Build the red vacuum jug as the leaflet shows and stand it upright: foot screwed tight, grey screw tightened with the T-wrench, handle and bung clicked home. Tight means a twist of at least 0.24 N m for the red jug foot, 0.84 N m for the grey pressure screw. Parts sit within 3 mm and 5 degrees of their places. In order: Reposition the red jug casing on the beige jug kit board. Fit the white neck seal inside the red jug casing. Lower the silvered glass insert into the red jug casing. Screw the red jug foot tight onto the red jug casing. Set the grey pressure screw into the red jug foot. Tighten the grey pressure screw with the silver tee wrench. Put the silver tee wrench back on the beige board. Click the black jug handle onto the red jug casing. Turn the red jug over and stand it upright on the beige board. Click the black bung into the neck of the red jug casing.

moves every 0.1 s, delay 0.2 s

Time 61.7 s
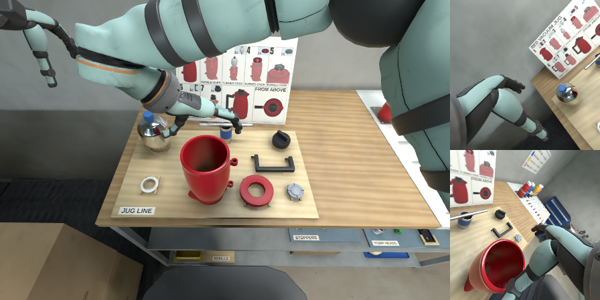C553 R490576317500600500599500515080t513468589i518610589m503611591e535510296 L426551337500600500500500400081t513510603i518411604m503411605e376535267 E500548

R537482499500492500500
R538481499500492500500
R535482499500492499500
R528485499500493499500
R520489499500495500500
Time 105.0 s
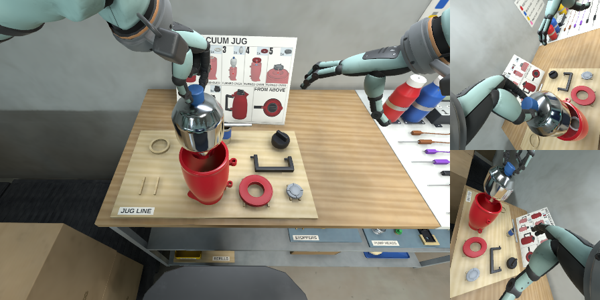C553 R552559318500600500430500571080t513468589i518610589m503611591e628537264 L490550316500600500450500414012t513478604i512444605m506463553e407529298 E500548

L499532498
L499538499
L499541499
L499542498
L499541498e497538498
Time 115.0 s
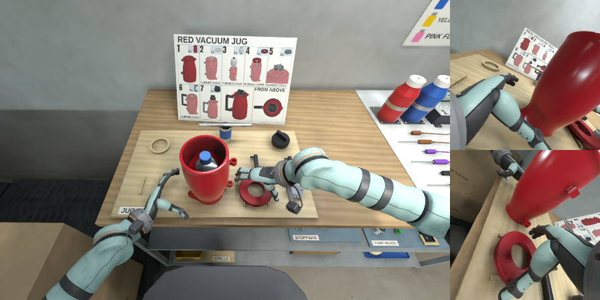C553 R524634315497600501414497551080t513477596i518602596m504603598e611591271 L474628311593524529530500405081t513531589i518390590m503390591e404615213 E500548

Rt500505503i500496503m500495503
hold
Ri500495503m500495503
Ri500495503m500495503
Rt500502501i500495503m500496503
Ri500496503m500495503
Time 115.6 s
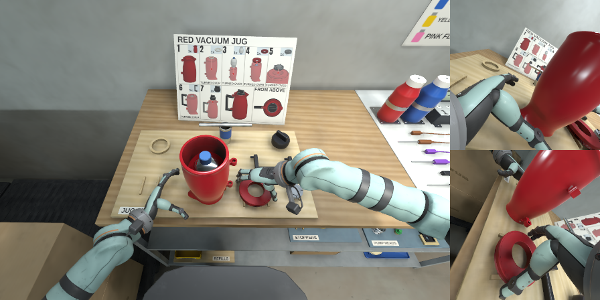C553 R524634315497600501414497551080t513481599i518597599m504597601e611591271 L474628311593524529530500405081t513531589i518390590m503390591e404615213 E500548

Rt500502501i500495503m500495503
Rt500502502i500494503m500495502
Rt500503502i500498501m500495501
Rt500499499m500495500
Rt500507502i500495502m500499500
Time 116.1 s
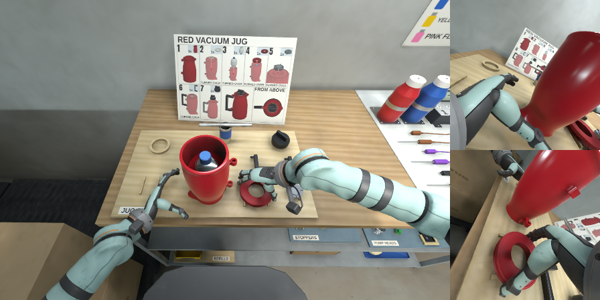C553 R524634315497600502414496551080t513483600i518592603m504590605e612591271 L474628311593524529530500405081t513531589i518390590m503390591e404615213 E500548

Rt500515505i500489504m500497501
Rt500523505i500485504m500494501
Rt500524505i500485504m500493501
Rm500493501
Rt500520504i499483505m500490501
hold
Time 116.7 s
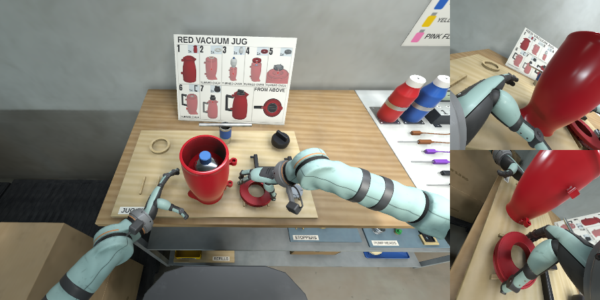C553 R524634316497600502414496551080t513486602i518592603m504590605e611591271 L474628311593524529530500405081t513531589i518390590m503390591e404615213 E500548

hold
hold
R500489499 L510501502
R500478499 L520504505
R500469500501498501500 L522504506
R500463500500496500500 L521503506
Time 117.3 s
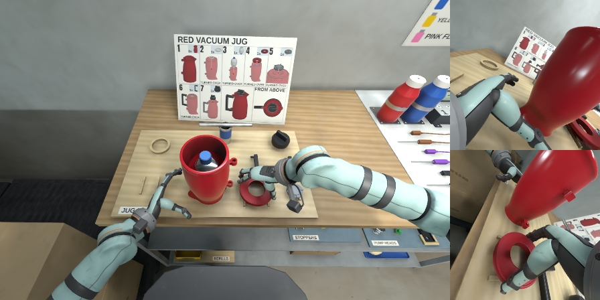C553 R524631315497600501414497551080t513486602i518592603m503590605e612590272 L477629312593524529530500405081t513531589i518390590m503390591e406616213 E500548

R499456499500495500500 L518502505
R499451499500493500500e504472515 L515503504
R499448499500493500500t499519503 L514503503
R499447499500493500500 L512502503t499498503i500503503m500502503
R499447499499492500500 L507500502t499496504i500505504m500505504
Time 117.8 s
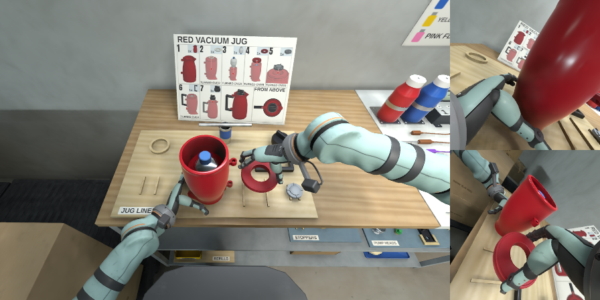C553 R524605315497600502409496541080t513486602i518592603m503590605e614573280 L488632315593524529530500405081t513531589i518390590m503390591e419622216 E500548

R498447499499492500500 L502499500t500496504i500506504m500505504
R498447499500493500500t499518503i500481505 Lt500497503i500506504m500505504
R498446499500493500500 Lt500498502i500504504m500504504
R499447499499492500500 Lt500498501i500503503m500505504
R499447499499492500500 Lt500498501i500505503m500505503
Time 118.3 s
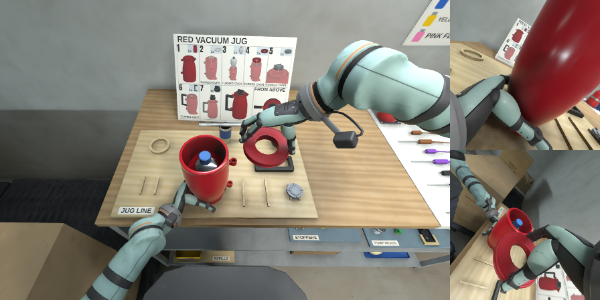C553 R524579315497600502405496530080t513487602i518592603m503590605e614557286 L490633316593524529530500405081t513527594i518397595m503396596e421623217 E500548

R499448500500493501500e491475508 Lt500497502i500507504m500506503
R499448500500493501500e489476508 Lt500496502m500505503
R499447499500493500500 Lt500496503i500504503m500505503
R498447498500493500500t498517503i499481505 Lt500496503i500499499m500504503
R498448498500492500500 Lt500496503m500505503
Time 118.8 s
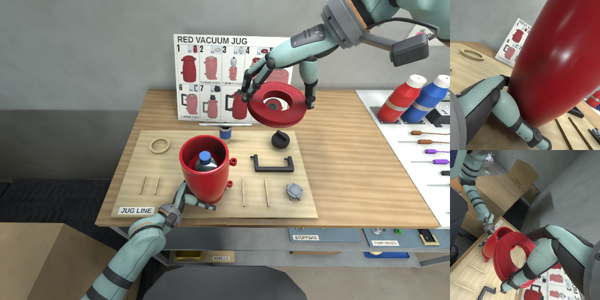C553 R523551316496600500401496515080t513487602i518592603m504590605e610541290 L490633316593524529530500405081t513522597i518403600m503404601e421623217 E500548

R496450499500491500500 Lt500496502m500505503
R486459499500488500500 Lt500496502m500505502
R476470500500485500500 Lt500496502i500499499m500505500
R469483501501483500500 Lt500496502i500499499m500505500
R465494500501482500500 Lt500495502i500498499m500499500
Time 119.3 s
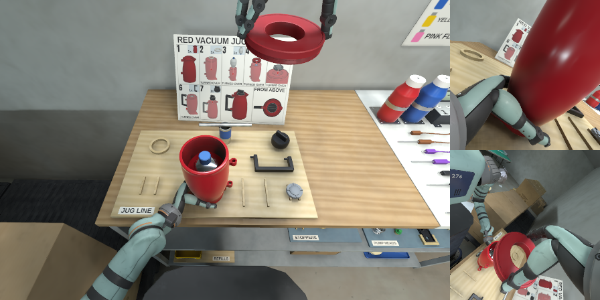C553 R519525316496600499400496496080t513487602i518592603m504590605e599525295 L490633316593524529530500405081t513516600i518402599m503411605e421623217 E500548

R465498499500482500500 Lt500497501m500501500
R466499499500482500500 Lt500491502i500504502m500505501
R466503499501482500500e454510514 Lt500494501i500503501m500504500
R468509499501483500500e452520515 Lt500495501i500503501m500504500
R475523499501485501500t499516503m501489502e465527511 Li500502501m500505501
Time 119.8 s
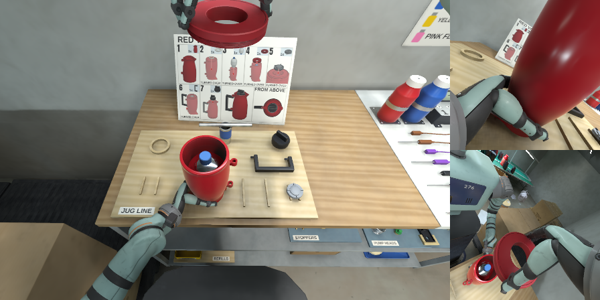C553 R500523316497600498408496461080t513487602i518592603m504590605e578522303 L490633316593524529530500405081t512509603i518403599m503412605e421623217 E500548

R484537499500487501500e482533508 Lt500497501m500506501
R493545498500489500500e493536506 Lt500495501i500502501
R499549499500492500500e499539505 Lt501493501i500503501m500506500
R501549499501493500500e502540502 Lt501493501m500507500
R501549499501493500500 Lt501492502i500503501m500508500
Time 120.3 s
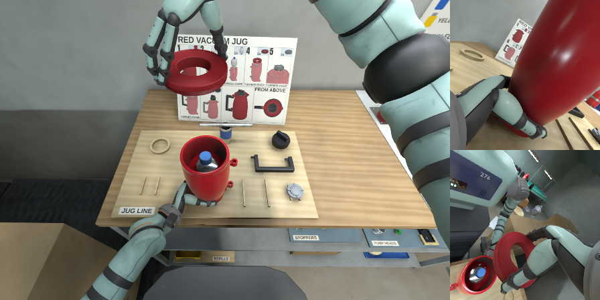C553 R490544316497600497422496438080t513486602i518592603m504590606e562541309 L490633316593524529530500405081t512507603i518406600m504413605e421623217 E500548

R500549498500493500500 Lt501485504i500510505m500515500
R499549498500493500500 Lt501483504i500510505
R499546499500493500500 Lt501481504m500515500
R500541499500494500500e496531494 Lt501479504i500511504
R501531499500496500500t499515503i499480505m500489501e497526494 Lt501476504i500512504
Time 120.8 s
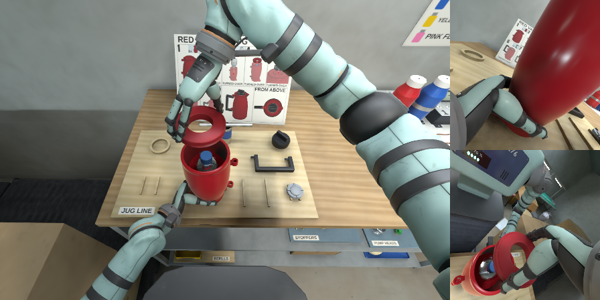C553 R490570316497600497430496429080t513486602i518592603m504590606e563559308 L490633316593524529530500405081t512509604i518407602m504414605e421623217 E500548

R501521499500498500500
R501510498 Lt501473504i500514504m500516500
Lt501472504i500515504
R501499499 Lt501471503m500517499
hold
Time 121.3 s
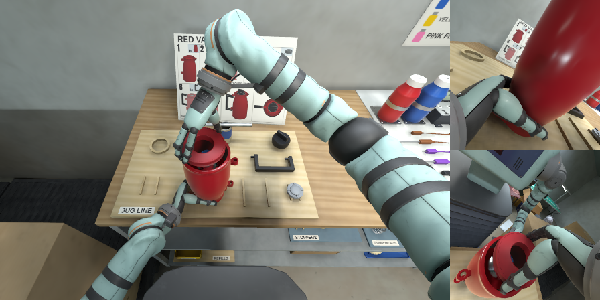C553 R490583316497600497434496425080t513486602i518592603m504590605e562570306 L490632316593524529530500405081t512508604i518408602m504413605e421623217 E500548

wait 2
R502498499
hold
Rt500515503
hold
Lt502474503m500518500
hold
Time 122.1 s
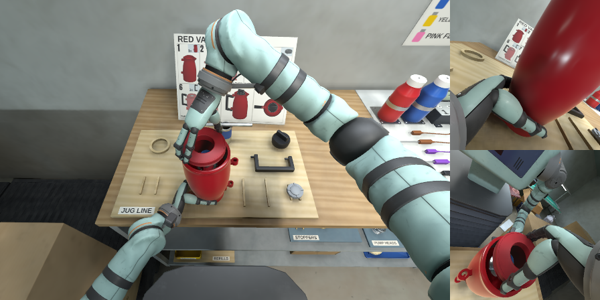C553 R490583316497600497434496425080t513486602i518592603m504590605e562570306 L490632316593524529530500405081t512507604i518408602m504414605e421623217 E500548

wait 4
R502503500499500498500
R503507501499500496500
R502507501499500496500
R501505500
R501504499
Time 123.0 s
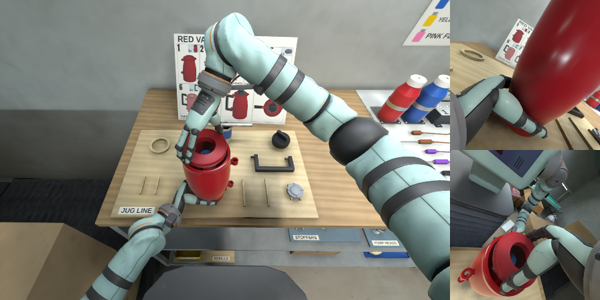C553 R491585317501600496434498425080t513486602i518592603m504590605e561570306 L490632316593524529530500405081t512508604i518408602m504414605e421623216 E500548

R501503499500502500500
R501501499500511500500
R501499499500522500500
R502499499501534500500e519518492
R502499500501543500500
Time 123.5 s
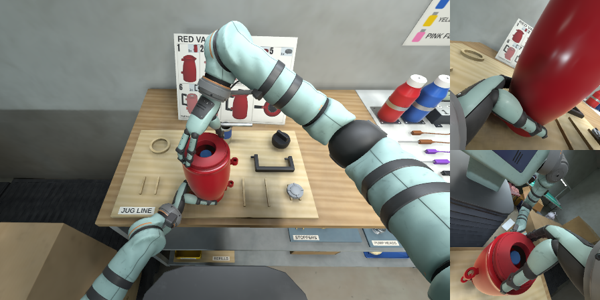C553 R490588317502600495428498430080t513486602i518592603m504590605e563572305 L490632316593524529530500405081t513508604i518408602m504414605e421623216 E500548

R502499500500546500500i498479505m499489501e523515490
R502499499500546500500
R501499499500546500500e518504495
R501499499500547500500
R501499499500547499500e506491503
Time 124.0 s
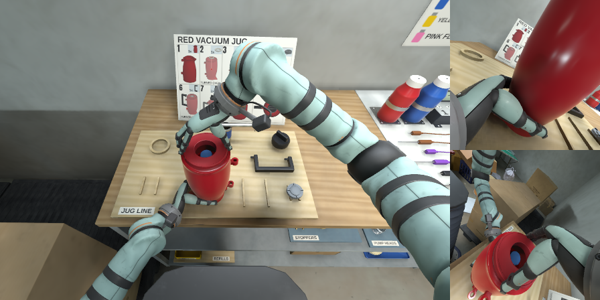C553 R491588317497600495401498510080t513486602i517592603m503590605e576580300 L490633316593524529530500405081t513508604i518408602m504414605e421623217 E500548

R501499499500546499500
R501499498500546500500e491478510
R501499498500547500500
R500499499500547500500
R500499499500545500500
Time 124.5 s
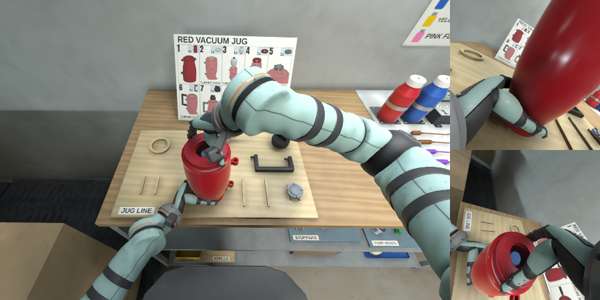C553 R491588317495600498438498579080t513486602i517591603m503590605e576573303 L490633316593524529530500405081t513508604i518408602m504414605e421623217 E500548

R500498499500538500500
R500498499500528500500t498515503i500479505m501489501
R501498499500516500500
hold
Lt501474503i500512503m499519499
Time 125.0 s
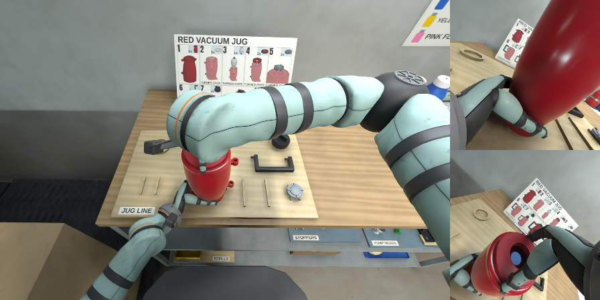C553 R491588317495600502509498600080t514486602i517591603m503589606e564548309 L490633316593524529530500404081t512508604i518408602m504414605e421623217 E500548

hold
R500498499501500500500
hold
hold
hold
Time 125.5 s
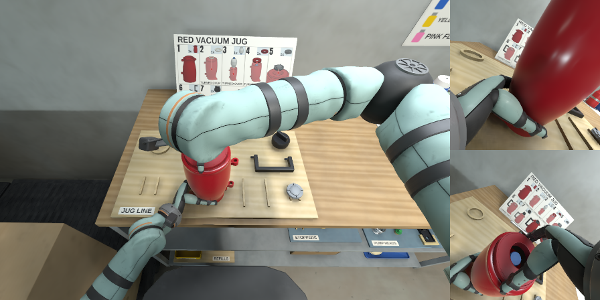C553 R491588317495600502513498599080t513486602i518591604m504589606e563546309 L490633316593524529530500404081t512508604i518409602m503414605e421623217 E500548

Rt499508502i499490503m500495501
Rt500501500i500501500m500500501
Rt500499499m500501499
Rt500498499i500501500m500501499
Rt500498499i500502499m500502498
Rt500497498i500503498m500503498
Rt500495497i500506496m500507496
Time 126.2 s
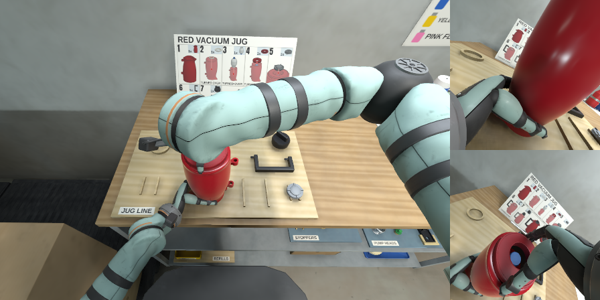C553 R491588317495600503513498599080t513483601i518593603m504591605e563546309 L490633316593524529530500405081t512508604i518409602m503414605e421623217 E500548

R501499499t500497498
Rt500499499m499504497
Rt500501500i499501499
R500499498500494500500
R500499498500484500500
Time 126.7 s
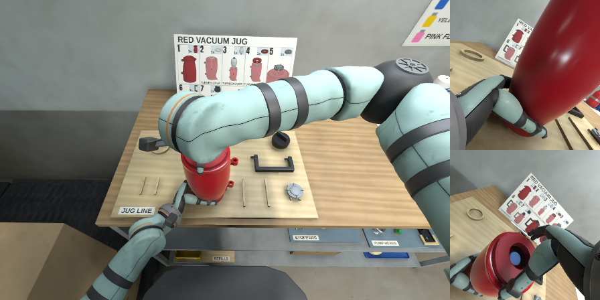C553 R491588317495600503513498599080t513479598i518599599m504598600e563546309 L490633316593524529530500405081t512508604i517409602m503414605e421623217 E500548

R501499499500472500500
R501499499500461499500
R501499499501455500500
R501499499501454500500e523545484 Lt500475503i501510503m500520500
R501499499502453500500
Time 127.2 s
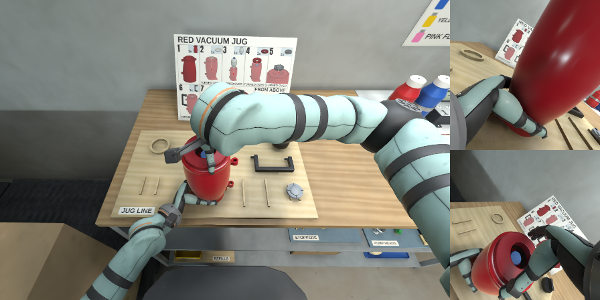C553 R491588317496600500464499593080t513480598i517598599m503599600e571562307 L490633316593524529530500405081t512508604i517409602m503414605e421623217 E500548

R500499499501453500500
R500498499501453500500e504517492
R500498499501453501500
R500499499501453501500e490506500
R500499499501454501500
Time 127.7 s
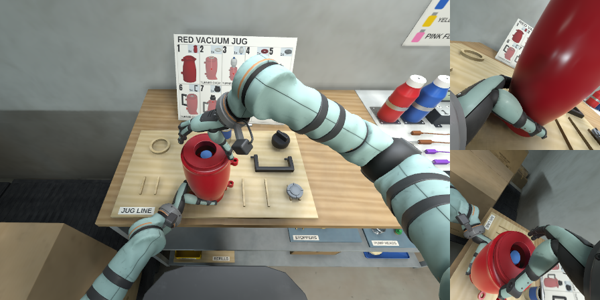C553 R491588317497600499402498521080t513480598i517598599m503599600e578579301 L490633316593524529530500405081t512507604i518409602m503414606e421623217 E500548

R500498499501454501500
R500498499501454501500e476487509
R500499499501458500500
R500498499501466500500
R500498498500479500500
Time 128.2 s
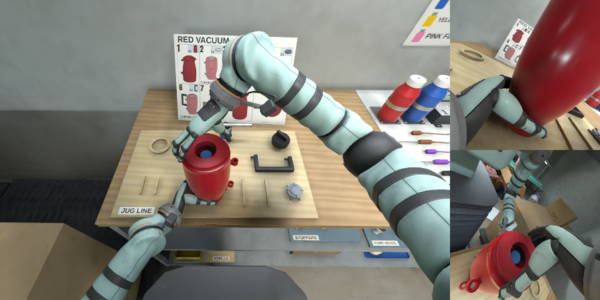C553 R491588317497600497416496445080t513480598i517598599m503599600e570576303 L490633316593524529530500405081t512508604i518409602m503414606e421623217 E500548

R501499498500491500500
Lt502475503
hold
Rt500505503i500495503m500496503
hold
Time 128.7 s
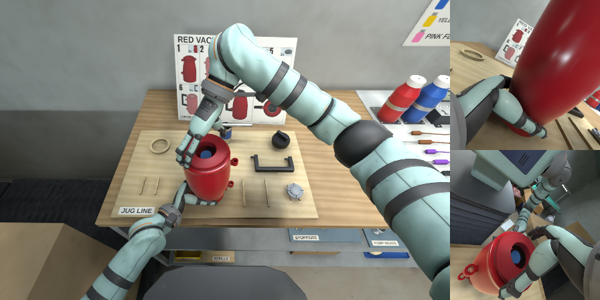C553 R491588317497600497434496425080t513480598i517598599m503599600e564571305 L490633316593524529530500405081t512507604i518409602m504414606e421623217 E500548

Ri500495503m500495503
Ri501495503m500495503
Rt500502501i501495503m500495503
Rt500503502i500498501m500495502
Rt500503501i500497501m500498500
